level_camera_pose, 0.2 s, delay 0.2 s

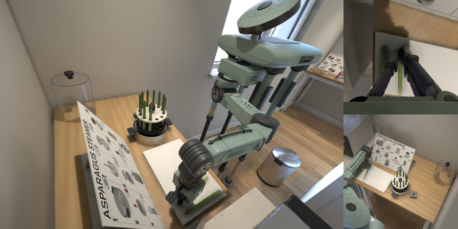R 109 551 260, 4 100 4, -69 -1 72, 10. Base. Camera 1423, 7 59 81, 99 -12 0
R527638315504600504431499572010 B500500500

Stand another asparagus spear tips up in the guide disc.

R527634315504600505429500570007
